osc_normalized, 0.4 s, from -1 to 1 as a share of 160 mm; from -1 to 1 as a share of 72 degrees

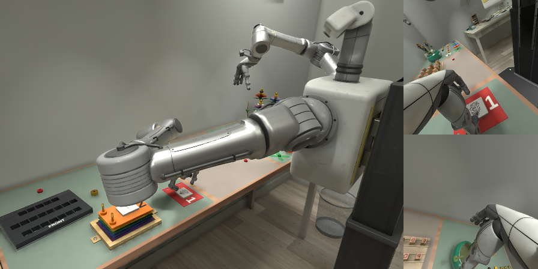R 602 -304 318, 0 0 -100, 87 -49 0, 104, tips 9 -10 133, 25 112 135, 7 113 135, -11 113 131. L 443 232 35, -14 1 -99, 10 99 0, 34, tips 14 -16 125, 16 -85 126, 7 -47 80, -11 -44 71. Base. Camera -161 834 569, 62 -70 -36, -73 -68 5

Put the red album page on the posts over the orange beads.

[0.000, 0.000, 0.000, 0.000, 0.000, 0.000, -1.00, 0.000, 0.000, 0.000, 0.000, 0.000, 0.000, 0.000, 0.000, 0.000, 0.000, 0.000, 0.000, -0.002, 0.008, -0.013, 0.000, 0.000, 0.000, 0.35, 0.000, 0.000, 0.000, 0.000, 0.000, 0.000, 0.000, 0.000, 0.000, 0.000, 0.000, 0.000, 0.000, 0.000, 0.000]
